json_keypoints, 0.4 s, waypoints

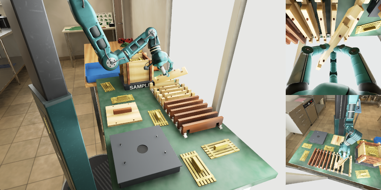R 492 -168 160, 54 -14 -83, 71 61 35, 8, tips 0 -20 152, 7 4 148, -7 4 148. Base. Camera -263 -769 562, 58 64 -50, 73 -68 -2
{"arm": {"points": [427.4, -150.5, 260.2, 481.8, -176.1, 155.4, 501.7, -159.0, 165.3], "thumb": [0.0, -20.3, 151.7], "index": [7.2, 4.2, 148.3], "middle": [-7.2, 4.1, 148.3]}, "base": [0.0, 0.0, 0.000]}

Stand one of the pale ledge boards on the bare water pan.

{"arm": {"points": [347.7, -202.1, 234.9, 416.1, -240.6, 143.7, 431.0, -240.8, 157.1], "thumb": [0.0, 7.6, 135.6], "index": [-7.1, -3.4, 138.1], "middle": [7.1, -3.5, 138.0]}, "base": [-0.2, 0.0, 0.000]}
